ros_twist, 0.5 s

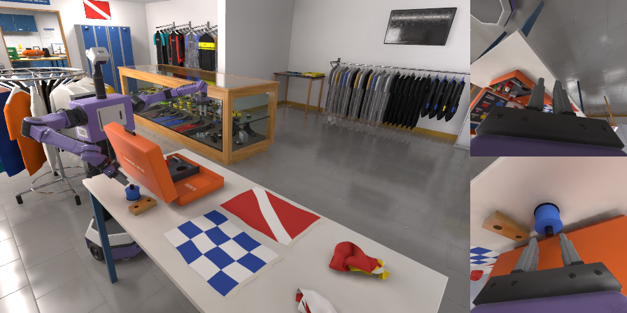R 609 -310 110, 28 50 -82, -87 49 0, 43. L 490 489 256, 28 -38 -88, 80 60 0, 20. Base. Camera 1672 -1017 776, -47 78 -41, 85 52 2

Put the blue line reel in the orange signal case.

right_twist: {linear: {x: 0.009, y: 0.017, z: -0.028}, angular: {x: 0.00, y: 0.00, z: 0.00}}
right_gripper: {position: 0.040}
left_twist: {linear: {x: 0.000, y: 0.000, z: 0.000}, angular: {x: 0.00, y: 0.00, z: 0.00}}
left_gripper: {position: 0.020}
cmd_vel: {linear: {x: 0.000, y: 0.000}, angular: {z: 0.000}}
